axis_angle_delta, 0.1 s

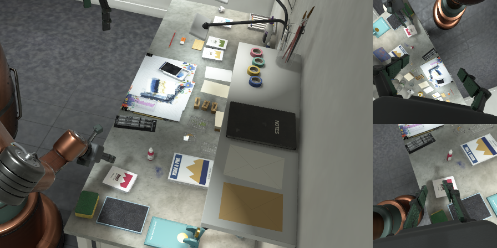R 395 -341 155, 50 26 -83, 59 -80 10, 50. L 502 -95 569, 0 0 -100, 0 100 0, 138. Camera 37 -1219 1355, 44 53 -73, 83 -54 11

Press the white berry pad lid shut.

done
